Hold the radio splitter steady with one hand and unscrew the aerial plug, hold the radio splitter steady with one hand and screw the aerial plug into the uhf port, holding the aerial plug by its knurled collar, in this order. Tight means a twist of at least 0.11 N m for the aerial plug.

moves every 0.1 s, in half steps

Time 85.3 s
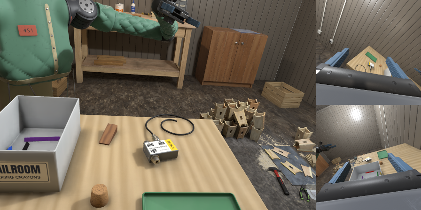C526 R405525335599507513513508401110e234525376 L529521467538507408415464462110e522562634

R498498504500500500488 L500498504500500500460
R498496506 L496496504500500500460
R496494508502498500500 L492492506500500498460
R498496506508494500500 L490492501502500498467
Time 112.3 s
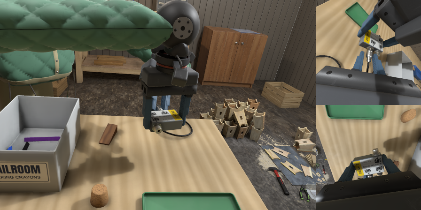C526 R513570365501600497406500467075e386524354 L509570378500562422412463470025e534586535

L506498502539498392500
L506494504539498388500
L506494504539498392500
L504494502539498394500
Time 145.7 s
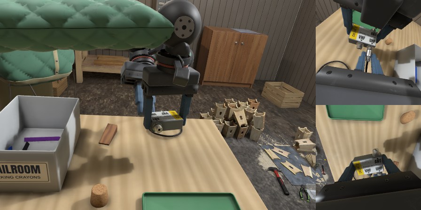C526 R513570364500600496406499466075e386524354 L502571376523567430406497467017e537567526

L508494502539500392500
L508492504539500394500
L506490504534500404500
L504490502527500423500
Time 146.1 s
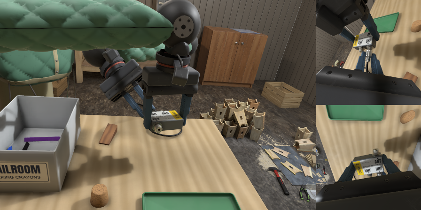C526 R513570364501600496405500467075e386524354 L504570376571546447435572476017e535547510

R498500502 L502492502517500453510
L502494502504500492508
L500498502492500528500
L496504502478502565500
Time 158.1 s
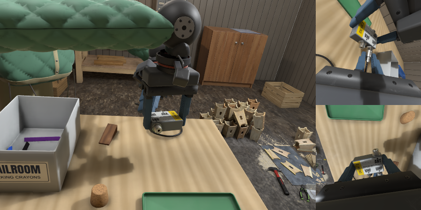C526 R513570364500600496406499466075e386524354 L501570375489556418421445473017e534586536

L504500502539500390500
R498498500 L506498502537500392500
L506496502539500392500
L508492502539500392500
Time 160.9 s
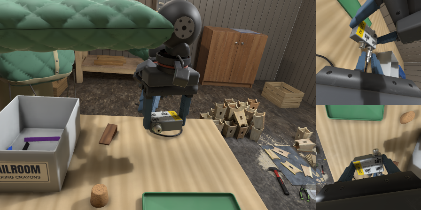C526 R513570364500600496406499466075e386524354 L502570375490556418421446472017e534585536

L504500504539500390500
L506498504539500392500
L506496504539500392500
L508494504539500392500
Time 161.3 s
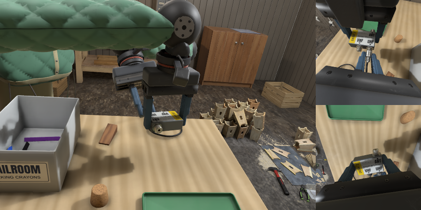C526 R513570364501600496406499467075e387524354 L503571375543564437410529468017e538559521

L506492504539500394500e483414421
L506490504536500402500e477426424
L504490502527500423500
L504490502517500451500
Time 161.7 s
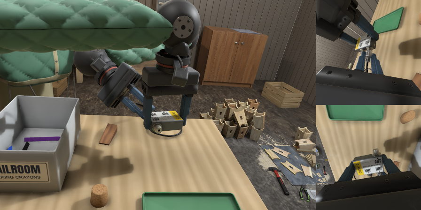C526 R513570364502600496405500468075e386525354 L504570376578537449448583481017e534542507

L504492504509500477500
L502494504
L502496504500500500500
L502496502
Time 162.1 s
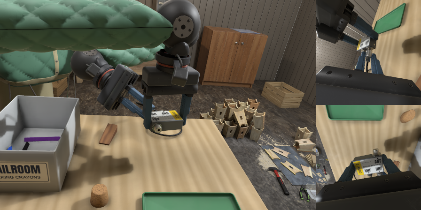C526 R513570364501600497405500468075e386525354 L504569376580533450453587483017e533539505

L502496502498500504510
L500496502493500518508
L500498502488500535500
L498502502478500565500
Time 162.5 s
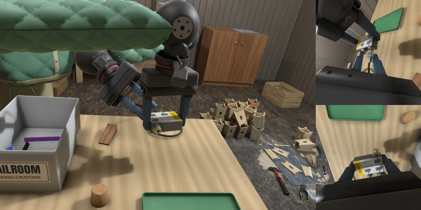C526 R513570364501600496406500467075e386525354 L504570376573545448438575478025e534542507

L494504500468502590500
L494502500461502606500
L490500499461502610500
L488500499461502612500
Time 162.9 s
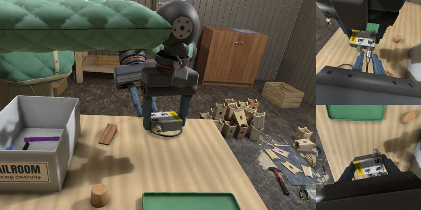C526 R513570364501600496406500467075e386525354 L503570375526568432406504467025e538560522

L488496499459500614500
L490494499459500614500
L492492500459502612500
L492490498459502610500e447644541
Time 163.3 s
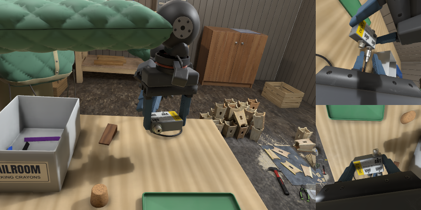C526 R513570364501600496406500467075e386525354 L501570375476546414437426478025e534586537

L494488500464500602500
R496496500 L496492500471500580500
L498492500481500549485
L498494500493500510500
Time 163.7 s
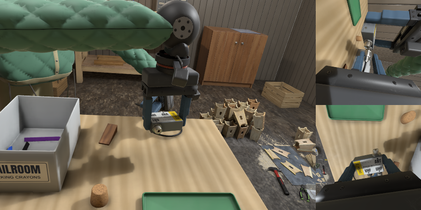C526 R513570364501600496406500466075e386525354 L501569375461515409480402493019e524608541

L496498500508500472500
R498496502 L496498500520500437500
L500500502530498410500
L502502502536498398500
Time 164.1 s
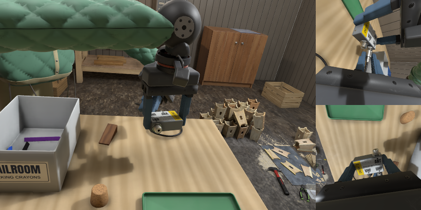C526 R513570364500600496406499466075e386524354 L501570375478547414434428477017e532592539

L502500502539500390500
L504500502539500390504
R498498500 L506498502537500390500
L506496502539500390500
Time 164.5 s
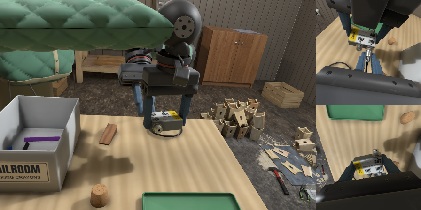C526 R513570364501600496406499466075e387524354 L503571375530567432406508467017e538565526

L508494504539500392500
L508492504538500396500
L506490504536500402500
R496498502 L504488502529500424500
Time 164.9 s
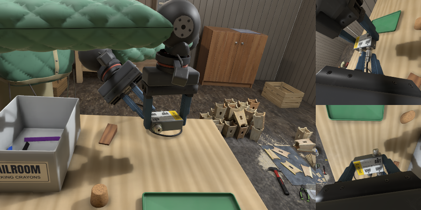C526 R513570364501600496405500467075e386524354 L504570376574543448440577478017e535543509

L504490502517500453510e486476467
L504494504503500490508e498508496
L502498502490500527500
R500496504 L498504502478502565500
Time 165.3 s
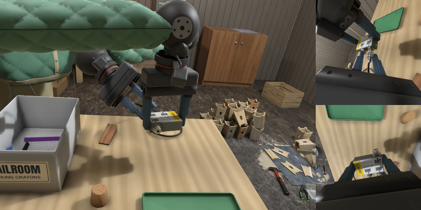C526 R513570364501600496406500467075e386525354 L504569376576541449443579479026e534541507

L494502500468502592500
L492504502463502608500
L490500499461502610500
L490498499459502614500
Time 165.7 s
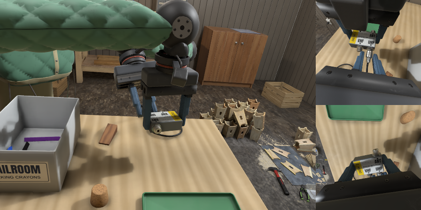C526 R513570364501600496406500467075e386525354 L503570375527568432406504467025e538560522

R498496502 L488496497459502612500
L490496497459500614500
L490492499461500610500
L492492500461502612500e449646543
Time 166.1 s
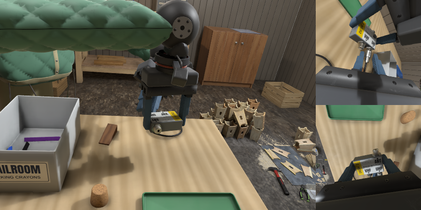C526 R513570365501600496406500466075e386525354 L501570375477546414436426478025e534585537

L494490500462502602500
R498496500 L496492500469500580500
L498492500479498553500
L498494500490500527500
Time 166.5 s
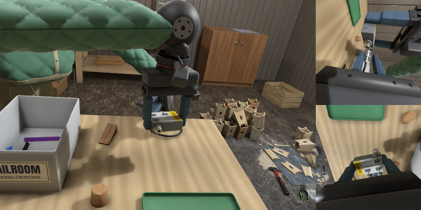C526 R513570364501600496406500466075e386525354 L501569375461513409481402494025e524608541

hold
L496494500498500502500
hold
R498496502 L498496502500500496485
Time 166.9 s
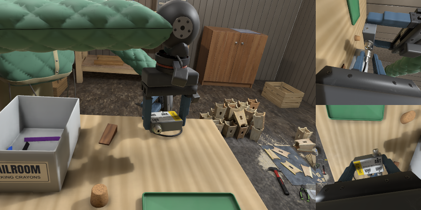C526 R513570364501600496406500467075e386525354 L501569374461511409483402495025e523610541

L498498502505500482500
L498500502512500465500
L496498500522500435500
L498500500532500410500
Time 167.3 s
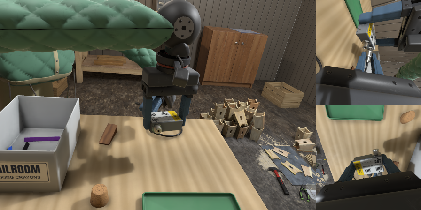C526 R513570364500600496406499466075e386525354 L501570374470536412449416483017e529599540

R498496500 L500500502536500396500
L502502502537500394504
L504500502537500390500
L506498504537500392500
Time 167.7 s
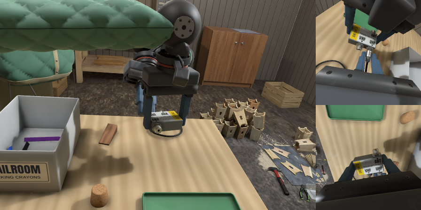C526 R513570364500600496406499466075e386524354 L502571375515567427407485467017e537570529

L508496504539500392500
L508494504539500390500
L508492504539500394500
L506490504536500402500
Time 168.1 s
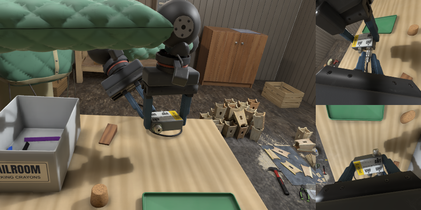C526 R513570364501600496406500467075e386524354 L504570375567551445429566474017e536548513

R496498502 L504490502529500424500
L504492502517500455510
L502494504502500494508
R498500502 L502498502490500529500
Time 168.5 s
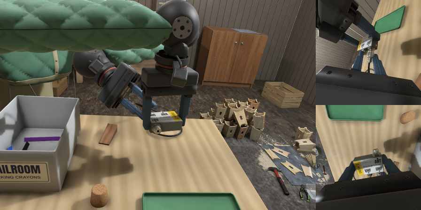C526 R513570364501600496406500467075e386525354 L504569376577539449446582480026e534538506

L496504502478502565500
L494502500468502590500
L492502500464502604500
L490502499461502612500e509618577
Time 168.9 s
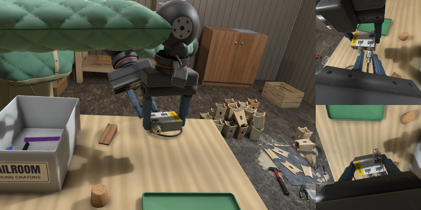C526 R513570364501600496406500467075e386525354 L503570375540566436408524468025e537553518

L490500499461502612500e499624574
L490496499461502610500
R496494502 L490496497461500612500
R496494500 L490492497459500612500
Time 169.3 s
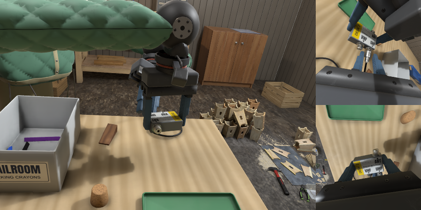C526 R513570364501600496406500466075e386525354 L501570374487556418423442473025e536578533

L490490497459500612500
L494490500462502602500
L496492502471500578500
L498492500481500551500
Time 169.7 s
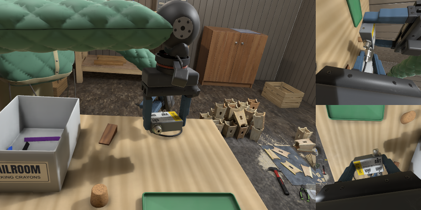C526 R513570364501600496406500466075e386525354 L501569374462518409476403492026e527603541

L498492500488500527500
hold
R498496502
hold
hold
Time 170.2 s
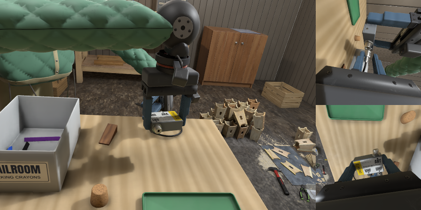C526 R513570364501600496406500466075e386525354 L501569374461511409483402495025e524608542

hold
hold
L494496500
hold
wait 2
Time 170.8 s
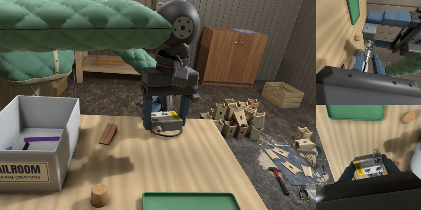C526 R513570364501600496406500466075e386525354 L501569374461511409483402495025e523608542

L498496500502500492482
L498496500505500482500
L498498502510500473500
L498498502514500461500
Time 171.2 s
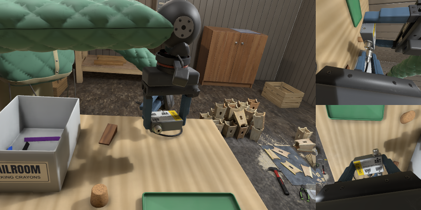C526 R513570364501600496406499466075e386525354 L501569374463522410468406490017e526603541

L500498502517500449500
L500498502520500437500
L500500502524500427500
R496498500 L500498502529500416500
